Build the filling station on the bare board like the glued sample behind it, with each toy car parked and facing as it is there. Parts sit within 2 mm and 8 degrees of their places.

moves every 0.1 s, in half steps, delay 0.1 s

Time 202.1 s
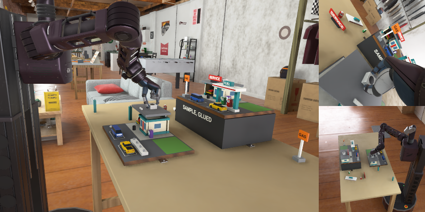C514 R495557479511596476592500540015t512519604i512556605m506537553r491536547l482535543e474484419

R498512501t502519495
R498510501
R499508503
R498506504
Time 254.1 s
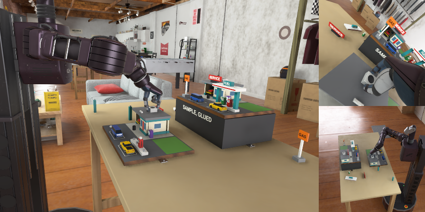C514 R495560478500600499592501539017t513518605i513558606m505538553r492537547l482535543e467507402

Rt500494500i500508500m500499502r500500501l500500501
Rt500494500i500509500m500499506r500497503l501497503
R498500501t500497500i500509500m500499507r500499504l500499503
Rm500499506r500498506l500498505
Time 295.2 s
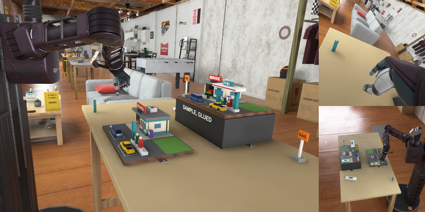C514 R454551511501600501521498598016t512519605i513559605m506536562r492534555l482533550e461485425

R409500575500450500500
R407504571500452500500
R407506571500452500500
R412512568498458501500
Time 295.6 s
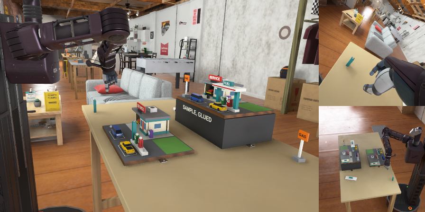C514 R437551525500600501488499599016t512519605i513559605m506536562r492534555l482533550e464483444

R420516562500466500500
R441520545500480500500e492514571
R461522529500490500500
R478520515
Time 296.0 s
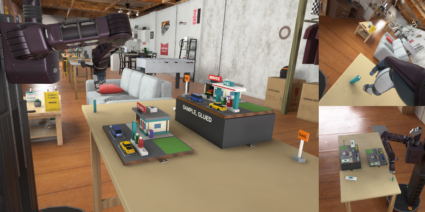C514 R422554537500600500465500594016t512519605i513559605m506536562r492534555l482533550e463485463

R488512507
hold
R498502501
hold
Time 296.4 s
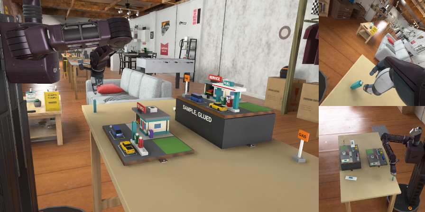C514 R420556539500600500464500593016t512519605i513559605m506536562r492534555l482533550e463487466

hold
hold
hold
R497524499500504500500
R499548498500510500500
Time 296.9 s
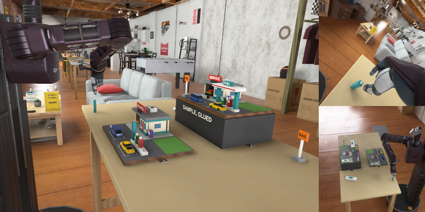C514 R420557539500600500464500593016t512519605i513559605m506536562r492534555l482533550e463487466

R499558498
R500548500
R498534501
R498524501
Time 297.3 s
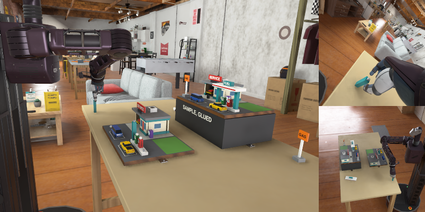C514 R420567539500600500468500595016t512519605i513559605m506536562r492534555l482533550e464497466

R498512501
R498506501
R498502501
hold
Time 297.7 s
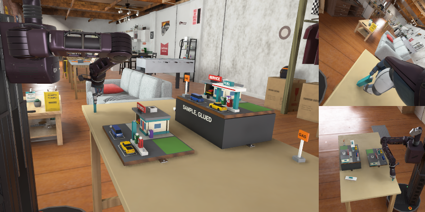C514 R420569539500600500468500595016t512519605i513559605m506536562r492534555l482533550e464500467

hold
Rt501506500i500496500
hold
Rt500506500i500496500
Rt500506500i500495500
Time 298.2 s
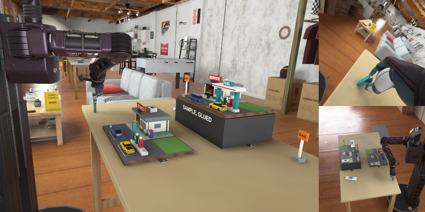C514 R420569539500600500468500595009t513524605i513556605m506536562r492534555l482533550e464500467

Rt500505500
Rt500506500i500495500
Rt500506499i501495500
Rt500503499i500497499
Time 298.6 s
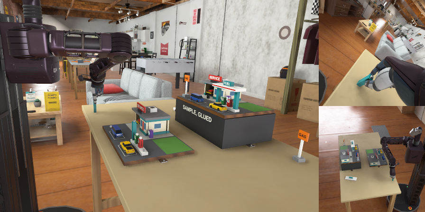C514 R420569539500600500468500595003t513529605i513552606m506536562r492534555l482533550e464500467

Rt500507497i501493497m500500499r500500499l500500499
Rt501512496i502489496m500500497r500500497l501500498
R498498501t501513495i502489496
R498482501m500500497l501500498
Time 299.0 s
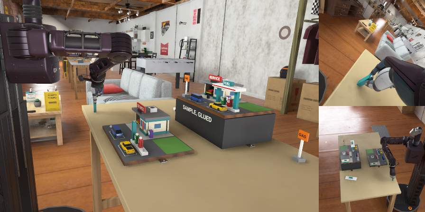C514 R420569539500600500468500595001t513530605i513551605m506537560r492534554l482533549e464500467

R499460498t501512496i501489496m500500497r500500498l501500498
R504436495502502499500t501511496r500500498
R512420489500506500500m500500497r500500498l500500498e500428475
R530410472500512500500e497414451
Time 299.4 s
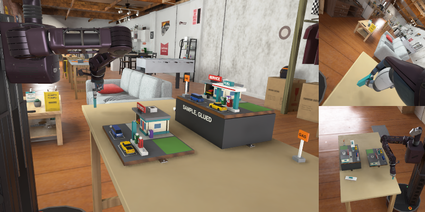C514 R420561538500600500469500595001t513531604i513551605m506537557r492533551l483533546e464495465

R549410453500518500500m500500497r500500498l500500498e497414421
R571426434500526500500e495434395
R583444423500532500500e492454380
R590470419498536501500m500501498r500501498l500501499e490478377
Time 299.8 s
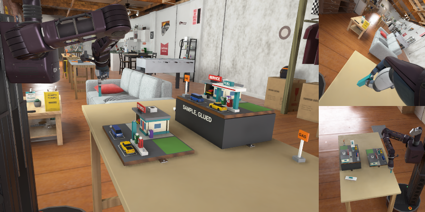C514 R431545528500600501482500598001t513531604i513551605m506537554r492533549l482533544e463480452

R591484418498538501500e484492383
R593494417500540500500e478502388
R591498414500540500500e471506392
R590500412500540500500e466508400
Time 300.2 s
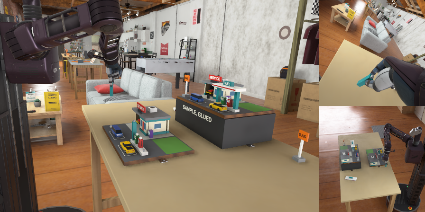C514 R449542512500600501508499600001t513531604i513551605m506538552r492534548l482534544e460477429

R588500408497540499500
R581500403497540499500
R573500398497540499500
R569500394500538500500
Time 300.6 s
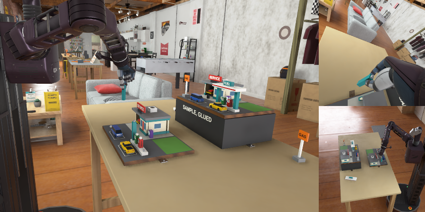C514 R465542493499600501534500594001t513531604i513551605m506538552r492534548l482534544e453479410

R562500391499538498500e440518419
R555500386499540498500e433516423
R547500384497540499500
R538500381498540501500
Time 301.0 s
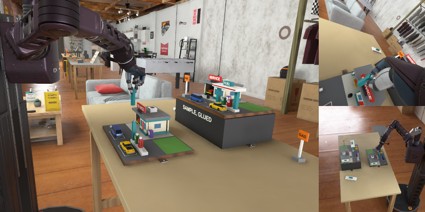C514 R477542472500600501557499582001t513531604i513551605m506538552r492534548l482534543e441483393

R535500379498540501500
R530500379500538500500
R529500377499538498500
R527502378497538499500
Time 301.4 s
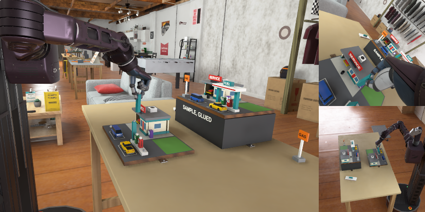C514 R483542448499600501576500565001t513531604i513551605m506538552r492534548l482534543e427490381

R526506377497540499500
R527516378498534501500
R526530384500526500500
R520554417500516500500
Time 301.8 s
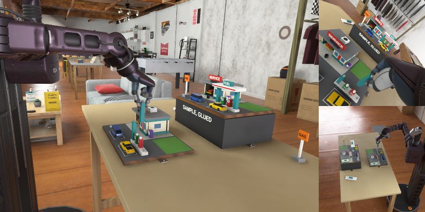C514 R488544424499600501589500545001t513531604i513551605m506538552r492534548l482534543e415496375

R509574456
R504568486497502499500
R502546499
R499526503
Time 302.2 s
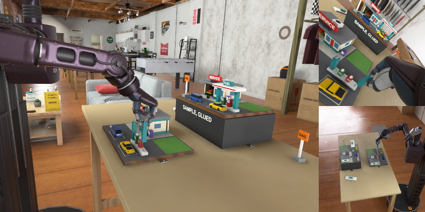C514 R490557415499600501592500540001t513531604i513551605m506538552r492534548l482534543e412500374

R498516504
R499508503
R499504503
R499502503
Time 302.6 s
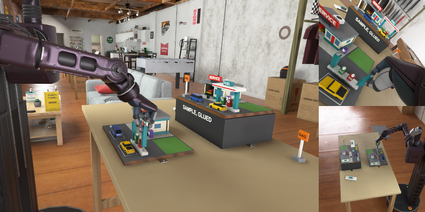C514 R490560415500600500592500540001t513531604i513551605m506538552r492534548l482534543e413500374

R499502503
R499502503t502511496r499501499l500501499
hold
hold
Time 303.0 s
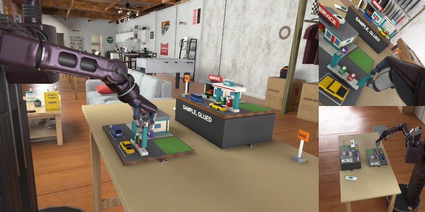C514 R490560415500600500592500540001t513531604i513551605m506538552r492535547l482534543e413500374

hold
hold
R498502501501502497500
R496506500501504495500
R494508501503504494500
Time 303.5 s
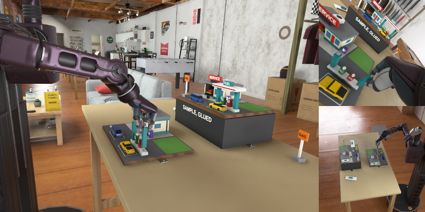C514 R490560415500600500592500540001t513530604i513551605m506538552r491535547l482535543e413500374

R495508503
R498508504501500497500
R499510503
R499510503
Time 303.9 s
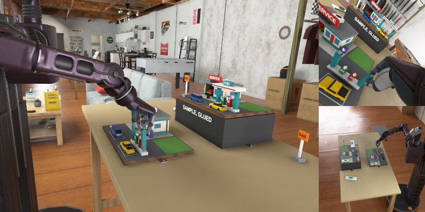C514 R490562415503600502592496538001t513530604i513551605m506538552r491535547l482535543e411501374

R499510503
R499508503
hold
hold
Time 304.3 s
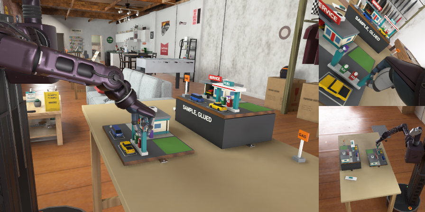C514 R490564415504600502592496538001t513531604i513551605m506538552r491535547l482535543e412501374

hold
hold
hold
hold
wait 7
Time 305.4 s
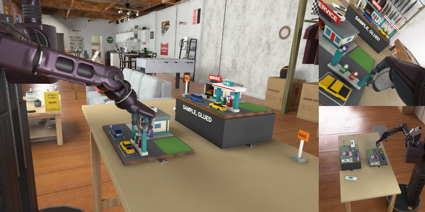C514 R490564415504600502592496538001t513531604i513551605m506538552r491535547l482535543e412501374

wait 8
Rt501505498i501494498r500501500
Rt500501500i500499500r500500499
Rt500498500i500502500r500499500
R498502501t500496500i500504500r500499500
Rt500496500i500504500
Rr500501500
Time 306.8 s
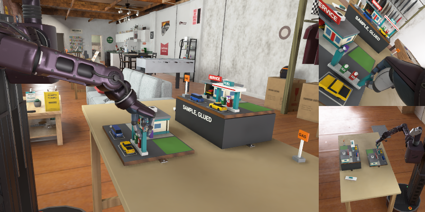C514 R490564415504600502592496538005t513528604i513554605m506538552r491534547l482535543e412501374

Rt500496500i500501500m500499504r500500503l500499501
Rt500496500m500499505l500499504
R501492502m499500506r500499506
R499482503i500501500m499500505r500499504
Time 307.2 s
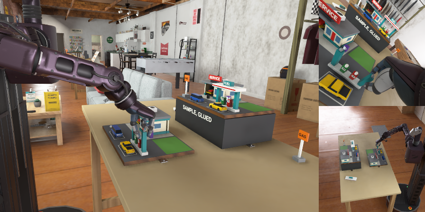C514 R490565415504600502592496538010t513524604i513556605m506537555r491534549l482534544e412501374

R499468503m500500504r500500502l501499504
R499460503m500499503r500500502
R499464503m500500502
R499478503r500500502
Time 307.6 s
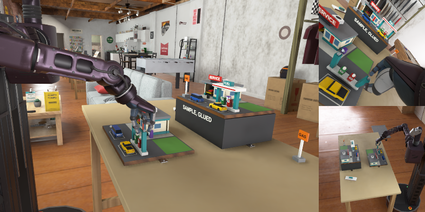C514 R490560415504600502592496538012t513522604i513557605m505536561r492534553l482533549e410501373

hold
Rm500500501r500500501
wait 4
R502500503
hold
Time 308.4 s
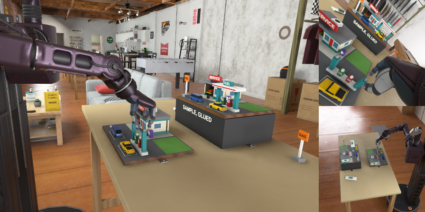C514 R490557415504600502592496538012t513522604i513557605m505536562r492534555l482532550e410501373

hold
hold
R498476501t500497500i500502500
R498454501
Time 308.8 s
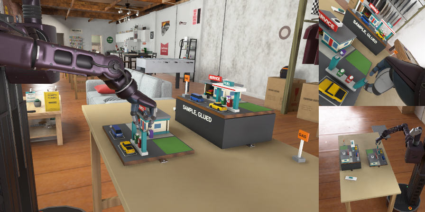C514 R490557415504600502592496538012t513522604i513557605m505536562r492534555l482532550e410501373

R499454503
R499472503
R499488503
hold
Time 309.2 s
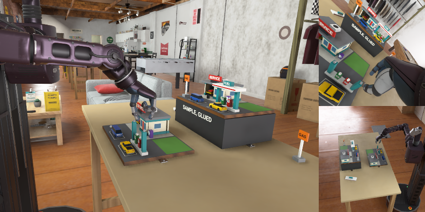C514 R490550415504600502592496538016t513519604i513559605m505536563r492534555l482532550e409500373

hold
hold
B500500502
B500500507
B500500515
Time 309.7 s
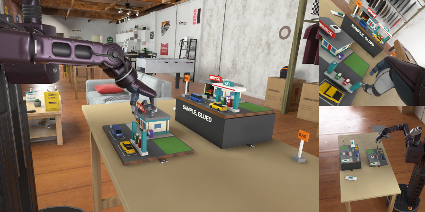C514 R490549415504600502592496539016t513519604i513559605m505536563r492534555l482532550e409500373

B501500524
B501500532
B501500540
B501500547
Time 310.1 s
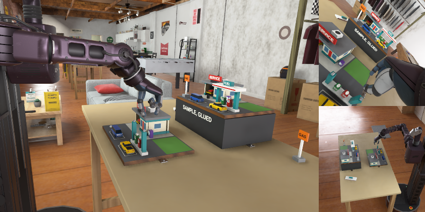C514 R495549425504600502589496546016t513519604i513559605m505536563r492534555l482532550e416500376

B501499554
B501499560
B501500566
B501500571
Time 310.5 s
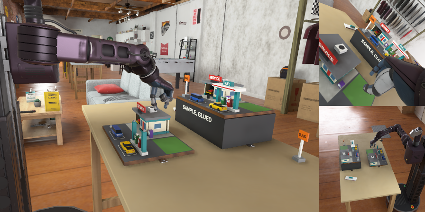C514 R504549447503600503580496559016t513519604i513559605m505536563r492534555l482532550e433500385

B501500576
B501499579
B502500583
B502500585
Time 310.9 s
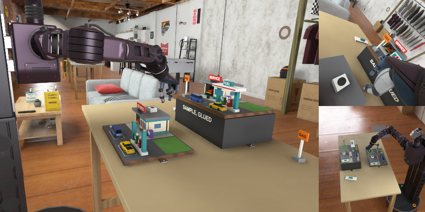C514 R509549479502600503565496576016t513519604i513559605m505536563r492534555l482532550e453500402

B502500586
B501499586
B501499586
B501499585
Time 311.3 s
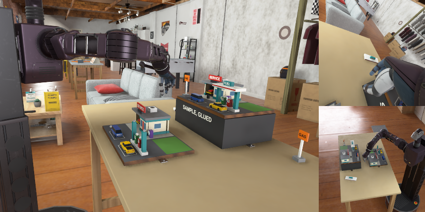C514 R507549515502600504544496590016t513519604i513559605m505536563r492534555l482532550e472500427

B502500583
B502500581
B502500577
B501500573
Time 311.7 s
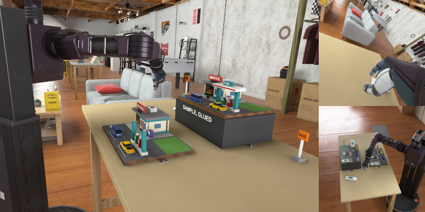C514 R496549549501600504521496598016t513519604i513559605m505536563r492534555l482532550e483500455

B501500567
B501499563
B501499557
B501500550
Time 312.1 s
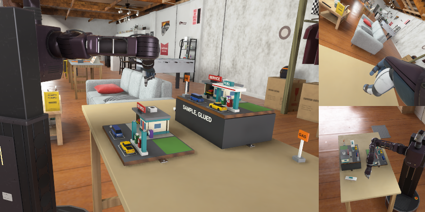C514 R482549572500600504502496600016t513519604i513559605m505536563r492534555l482532550e488500479

B501500543
B500500535
B500500527
B500500519
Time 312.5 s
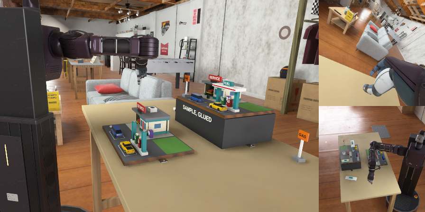C514 R471550586499600504490496599016t513519604i513559605m505536563r492534555l482532550e488500495

B500500511
hold
hold
hold
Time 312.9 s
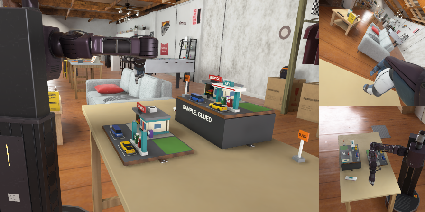C514 R468549588499600504487496599016t513519604i513559605m505536563r492534555l482532550e487500499

hold
hold
R523500492
R551498480499500498500
R581498468500502496500
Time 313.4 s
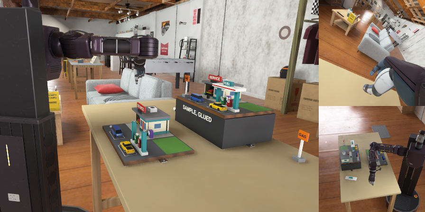C514 R469549588499600504487496599016t513519604i513559605m505536563r492534555l482532550e487500498

R596500462501502493500
R609500456500502488500
R618500453499502487500
R622498451498504485500
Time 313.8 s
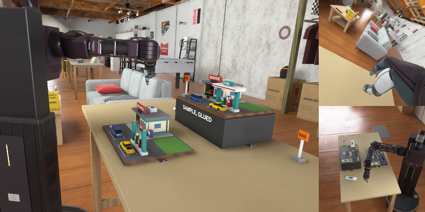C514 R487549581503600504488496599016t513519604i513559605m505536563r492534555l482532550e487503490

R625500452498504485500e494514478
R623502453500504484500
R623506453500502484500
R620518452498502485500
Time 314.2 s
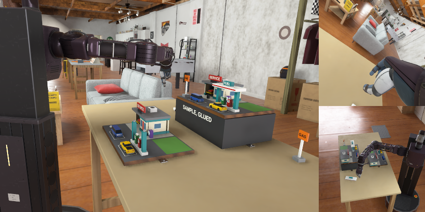C514 R512550571513599503490498600016t513519604i513559605m505536563r492534555l482532550e486505486

R615530455498504485500
R598546462498504485500
R576558473499502487500
R546558483499502489500
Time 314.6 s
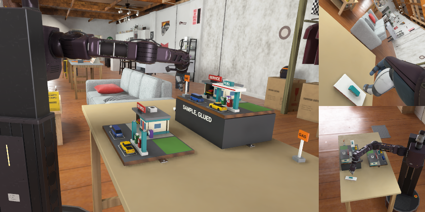C514 R534555562521598503492499600016t513519604i513559605m505536563r492534555l482532550e486505488

R521548493
R505530497
R499516498
hold
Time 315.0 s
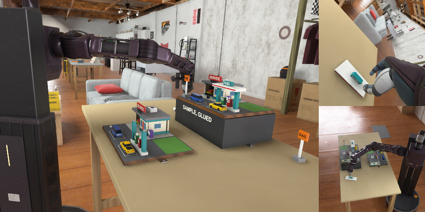C514 R541565560526597502493500600016t513519604i513559605m505536563r492534555l482532550e487504493

R496502500
hold
hold
hold
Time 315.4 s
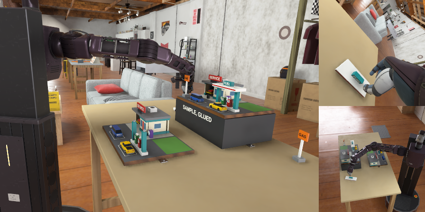C514 R541566560526597502493500600016t513519604i513559605m505536563r492534555l482532550e487504493

hold
hold
R495496499
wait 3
R496522500
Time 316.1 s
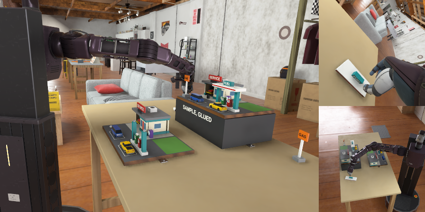C514 R541566560526597502493500600016t513519604i513559605m505536563r492534555l482532550e487504493

R497546499
R499554498
R499546498
R497532499
